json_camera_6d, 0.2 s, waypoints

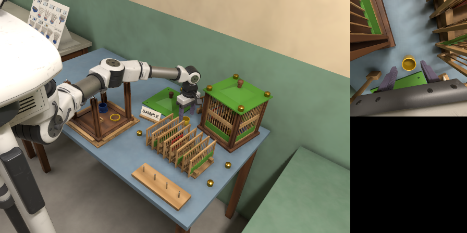R 56 -8 1347, -7 78 62, -76 37 -54, 62. Base. Camera 889, 7 -78 -63
{"arm": {"position": [0.056, -0.008, 1.347], "rotation": [0.651, 0.510, -0.563, -0.756, 0.366, -0.542], "gripper": 0.062}, "base": [0.000, 0.000, 0.000]}

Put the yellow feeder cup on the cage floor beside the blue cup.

{"arm": {"position": [0.053, 0.008, 1.361], "rotation": [0.651, 0.509, -0.563, -0.756, 0.369, -0.540], "gripper": 0.062}, "base": [0.000, 0.000, 0.000]}
